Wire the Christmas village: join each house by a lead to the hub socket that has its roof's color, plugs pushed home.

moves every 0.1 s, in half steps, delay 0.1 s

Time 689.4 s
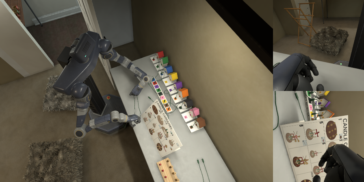C564 R489855342539577450579500562012t518528606i517566608m506544574r490540566l479539559e377836332 L479883434460588526556501583011t517472606i518435608m506457575r490460566l478461560e470848496

B511508453
B509507461
L498502500500500498500 B507506470
B504504480
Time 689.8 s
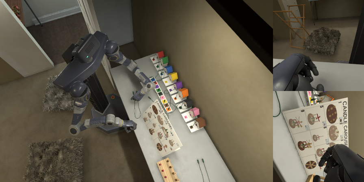C564 R481855331532577445586500550012t518528606i517566608m506544574r490540566l479539559e369836336 L483883423465588531567500575011t517472606i518435608m506457575r490460566l478461560e481848488

B502501491
L498500502
hold
hold
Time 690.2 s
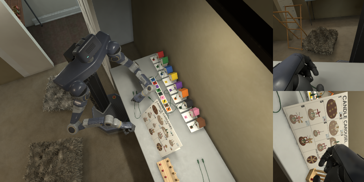C564 R479855330531577444588500548012t518528606i517566608m506544574r490540566l479539559e368836336 L484883421466588532569500573011t517472606i518435608m506457575r490460566l478461560e483848487

hold
L531500508492496507500e525484510
L565498511487490511500e541472515
L595494513485488513500e552462502
